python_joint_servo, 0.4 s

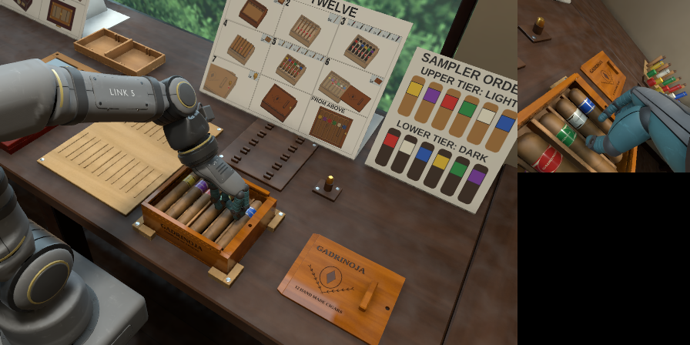R joints 0 -11 -9 130 -44 64 103, 336 -153 56, -1 0 -100, -2 -100 0, 15, tips 13 20 104, 13 58 105, 6 37 56. Torso joints 448. Base. Camera -89 -425 656, 63 33 -71, 53 -85 8
arm.servo_j([0.000, -0.196, -0.163, 2.269, -0.767, 1.109, 1.800])
arm.gripper.move(0.015)
arm.move_thumb(0.013, 0.020, 0.104)
arm.move_index(0.013, 0.058, 0.105)
arm.move_middle(0.006, 0.037, 0.056)
torso.move(0.448)
base.move(0.000, 0.000, 0.000)

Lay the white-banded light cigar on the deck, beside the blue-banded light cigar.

arm.servo_j([0.011, -0.216, -0.181, 2.222, -0.757, 1.140, 1.728])
arm.gripper.move(0.016)
arm.move_thumb(0.013, 0.019, 0.105)
